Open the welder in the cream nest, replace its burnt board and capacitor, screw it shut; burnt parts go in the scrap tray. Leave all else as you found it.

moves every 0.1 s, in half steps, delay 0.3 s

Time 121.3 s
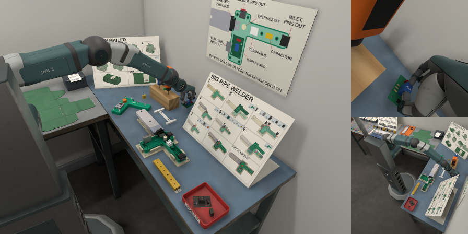C537 R516663499511599500573492568009t518530607i518563608m507545562e433567431

R500502502
hold
hold
R502498496
hold
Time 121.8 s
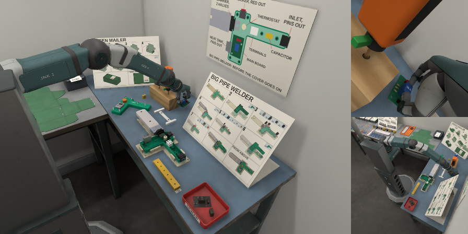C537 R511663501511599501568492573009t518530607i518563608m507545562e433568425

hold
R480494480 B500500500
R457488456
R443482433500502500500
R440486420500504500500
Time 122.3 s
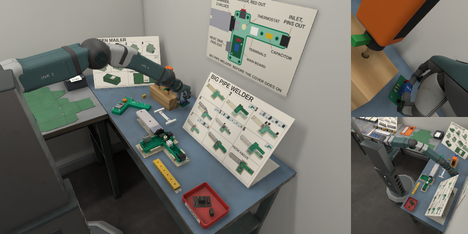C537 R512663500511599501568492573009t518530607i518563608m507545562e433568425

R445492409500506502500
R450496404498508502500
R454498400498508502500
R456498400498508502500
R460500398498510502500
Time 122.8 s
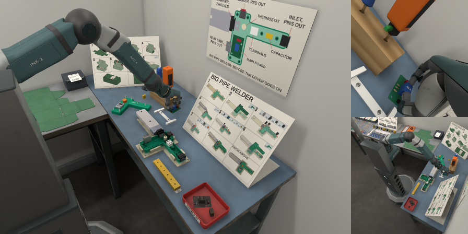C537 R497660481511599501570491571009t518530607i518563608m507545562e430545420

R460500400498512502500
R460502398498512502500
R460502400498512502500
R460502400498514502500
R462500403498514502500
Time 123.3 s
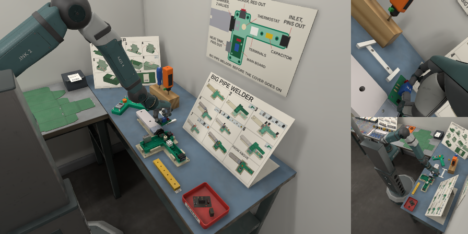C537 R486660455510599500576492564009t518530607i518563608m507545562e429532411

R468502419498512502500
R478506440498508500500
R489506467
R497502486
hold
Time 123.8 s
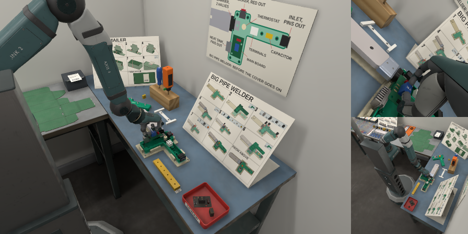C537 R476660431509600499583493555009t518530607i518563608m507545562e429525402

hold
hold
hold
R500512500500502502500
R500522500
R502524500
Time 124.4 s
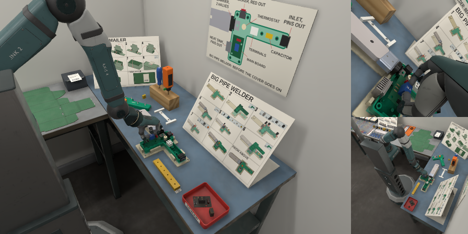C537 R475661429509600498583493555009t518530607i518563608m507545562e430524401

R500520500
R500516500
R498514500
R500512500
R500510500t501505497
